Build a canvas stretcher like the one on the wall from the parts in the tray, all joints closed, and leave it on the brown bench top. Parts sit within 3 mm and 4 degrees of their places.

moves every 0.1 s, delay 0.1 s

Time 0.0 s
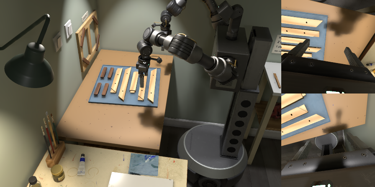C537 R542730696500600500521500598110e595626720 L505730589500600500479500402110e547648544

hold
R499500500
R494498499501502500500
R486496497502506501500
R476493493504510502500e487506486
R469491489504514502500e482509481
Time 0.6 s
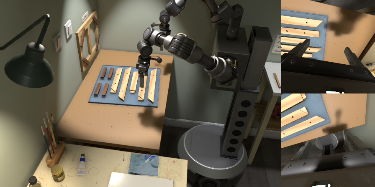C537 R538729695499600502527498596110e592628717 L505730589500600500479500402110e547648544

R465490484504517502500e479511476
R463489479503519502500e477514472
R464489472502521503500e477517469
R467489466501522503500e478519468
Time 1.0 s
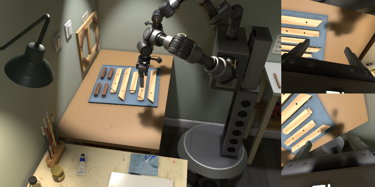C537 R523725688498600508552494585110e582634705 L505730589500600500479500402110e547648544

R471490462499523502500e478521467
R476492460497523502500e481520468
R482494460496521501500e484521471
R488496463496519500500e487519474
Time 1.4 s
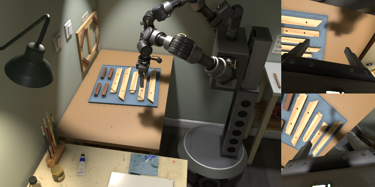C537 R511720671498600506578497563110e574643691 L505730589500600500479500402110e547648544

R493498468496516499500e491516479
R496498475496512499500e493513485
R498499483497507500500e495509491
R499500492498503500500
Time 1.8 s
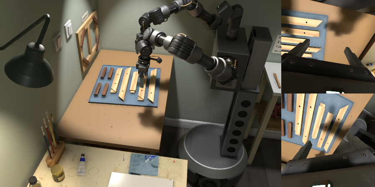C537 R508719658500600501589499545110e571648683 L505730589500600500479500402110e547648544

hold
hold
hold
R500497500 L500497500
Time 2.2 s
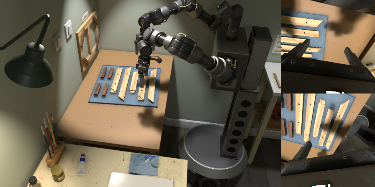C537 R508719657500600500590500543110e571649683 L505730589500600500479500402110e547648544

R500491500e501491499 L500492500e500492500
R500485500e500484500 L501485500e500485500
R501481501e500480501 L501480500e500480500
R501477501e501479499 L501477500e501479500
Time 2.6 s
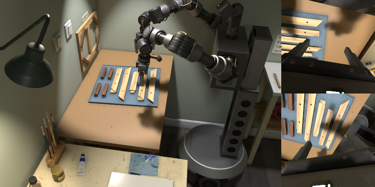C537 R508715657500600500590500544110e571643683 L505725589500600500479500402110e547642544

R500475500e501479498 L500475501e501478501
R500476500e501479498 L500476501e501478501
R500478500e501479499 L500478500e500479500
R500479500e500479499 L500479500e500480500
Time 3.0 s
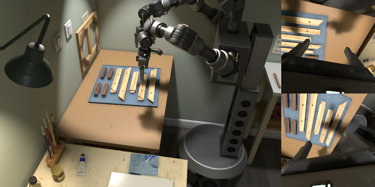C537 R508704657500600500590500544110e571634682 L505715589500600500479500402110e548633544

R500481500e499480500 L500481500e499480500
R500481500e499480501 L500481500e500480500
R500480500e500480500 L500479500e500479500
R500479500e500479499 L500478500e500479500
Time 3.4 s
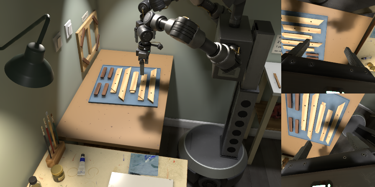C537 R508696657500600500590500544110e571625682 L505706589500600500479500402110e548624544

R501478500e500479500 L500478500e500479500
R501478500e500479500 L501479500e500479500
R500480501e500480500 L501481500e500480500
R500481501e500480500 L500481500e500480500
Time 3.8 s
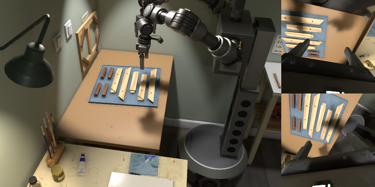C537 R508686657500600500590500544110e571616682 L506697589500600500479500402110e548615544

R500481500e500480500 L500481500e500481500
R500481500e500481500 L500481501e499481500
R500480500e500480500 L500480501e500480500
R501481500e499481501 L500481500e500480500
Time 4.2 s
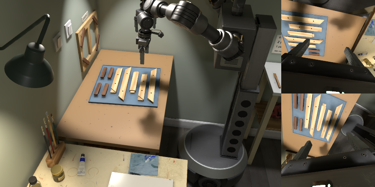C537 R508678657500600500590500544110e571607682 L505689589500600500479500402110e548606544

R501484500e498482502 L500484500e498482499
R500490500e498486502 L500489500e498487499
Re499493501 Le499494499
hold
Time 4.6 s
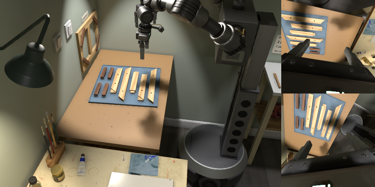C537 R508672657500600500590500544110e571601683 L505682589500600500479500402110e547601544

hold
hold
hold
hold
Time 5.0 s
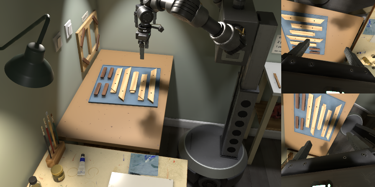C537 R508672657500600500590500544110e571602683 L505683589500600500479500402110e547601544

R500499501 B504500493
B511500479
B518499463
R496502505500501500500 L496501505 B525499450
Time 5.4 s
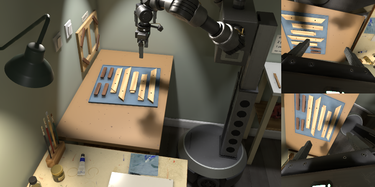C537 R507672662500600500592500540110e570601689 L502682595500600501475501403110e538601551

R497502506 B531498441
B534498434
R501500502 L501500502 B536498430
L502499501 B535498432
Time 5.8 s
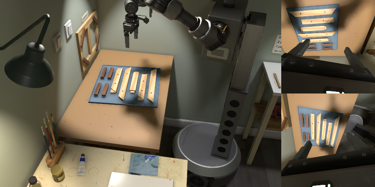C537 R501672694500600500598500521110e568601708 L483683629500600500457500410110e510601579

B533498434
B529498443
B525499453
R501498498 B517499467
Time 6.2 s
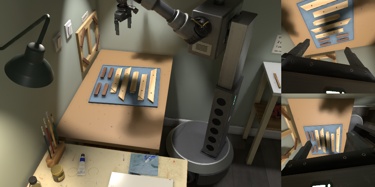C537 R502673726500600500600500502110e570601725 L472683665500600500441500420110e490601609

L501499496 B509499482
R502497494
R502498494 L502498494
hold
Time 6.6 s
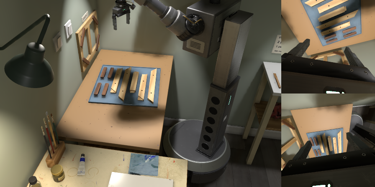C537 R503672733500600500600500498110e571601728 L470683674500600500437500422110e487601614

hold
hold
L499503499500501500500 B500500500
L498507491500503500500
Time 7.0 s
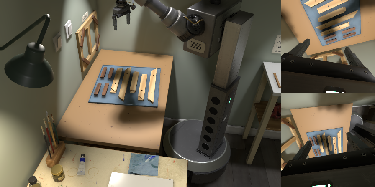C537 R503672733500600500600500498110e571601728 L470683673500600500437500422110e487601613

L495517477500508500500
L491527464500513500500
L487536451500518500500
L484541444500522500500
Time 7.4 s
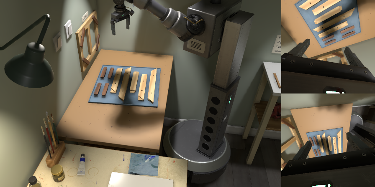C537 R503672732500600500600500498110e571601728 L468692662500600500426500433110e483608601

L484543439500523500500e490536447
L485542439500523500500
L485543438499524500500e497542449
L484543439499524501500e502542451
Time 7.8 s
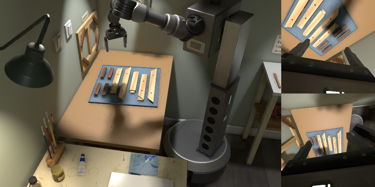C537 R503672732500600500600500498110e571601728 L461711635501600501407501462110e480625578

L484543439500523501500e507545452
L484542440500523500500e511544455
L485544442499523500500e513543460
L486543448499521501500e513541468
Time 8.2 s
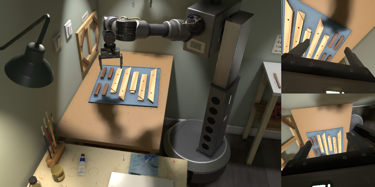C537 R503672732500600500600500498110e571601728 L454730609501600501400501496110e484644558

L489543460499515501500e509533480
L493543475500509501500e504524491
L496543489500505501500e498520501
L498542498e494517507
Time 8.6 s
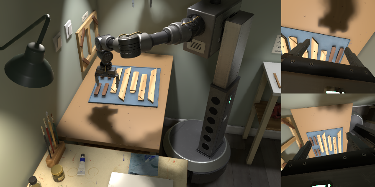C537 R503672732500600500600500498110e571601728 L450749594500600500401500516110e486655553

L500543501e493517511
L500541501e493516511
L500534501
L500526501
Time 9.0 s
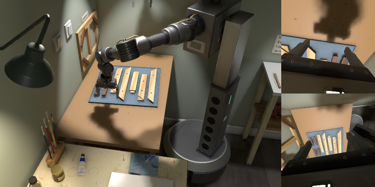C537 R503672732500600500600500498110e571602728 L450767593500600500401500517110e483662558

L500515501
L501506501
hold
hold
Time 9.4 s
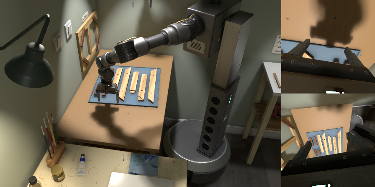C537 R503672732500600500600500498110e571602727 L450773594500600500401500517110e482664560

hold
L500502500
L500504500
L500509499
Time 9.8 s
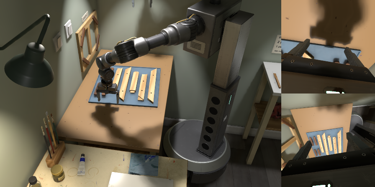C537 R503672732500600500600500498110e571602727 L450774594500600500401500517110e482664560

L500514499
L501517499
L501515499
L500510500e500508502
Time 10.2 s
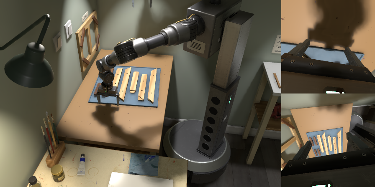C537 R503672732500600500600500498110e571602728 L450780593500600500401500517110e481667562

L501504503
L502501507
L502500513
L503499518
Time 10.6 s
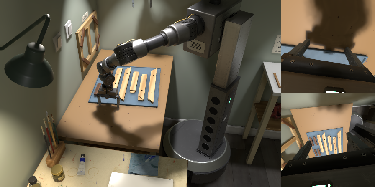C537 R503672732500600500600500498110e571601728 L450782595499600500401499516110e481669564

L504499521
L504499518
L503500512
L502500506
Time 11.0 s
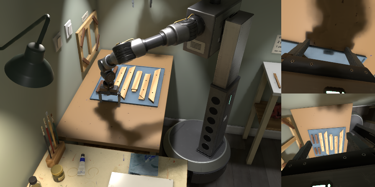C537 R503672732500600500600500498110e571601728 L451781602499600500401499517110e479669567

hold
hold
hold
L500499500
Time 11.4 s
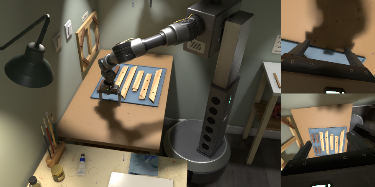C537 R503672732500600500600500498110e571601728 L452782603500600500401500517110e479669568

L500497499
L500490497
L500482497500500500460
L502474501500500500460
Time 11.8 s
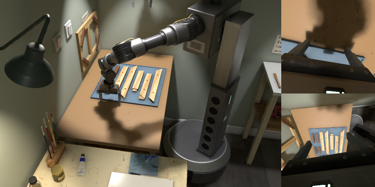C537 R503672733500600500600500498110e571601728 L452779602500600500401500517110e480667565

L506470509500500500460
L514474523500500500460
L521482536500501499468
L526492546e487497526
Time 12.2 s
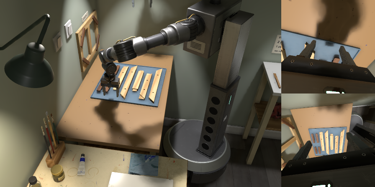C537 R503672732500600500600500498110e571602728 L456767609499600500401499517060e479664566

L530500552499501500500
L532505555499501500500
L532507553500501499500
L529507547501501499500
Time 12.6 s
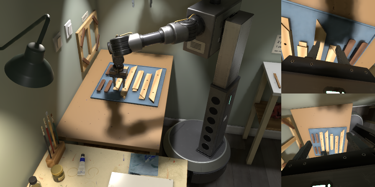C537 R503672732500600500600500498110e571602728 L468768631500600499402500519050e472666583

L524506540501501500500e492506539
L516505526
L508503514
L503502505
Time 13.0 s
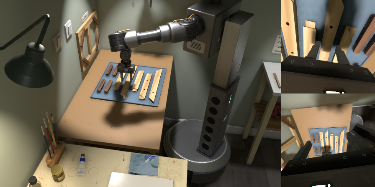C537 R503672733500600500600500498110e571602727 L477770646500600500402500520050e470669596

L501500501
hold
hold
hold
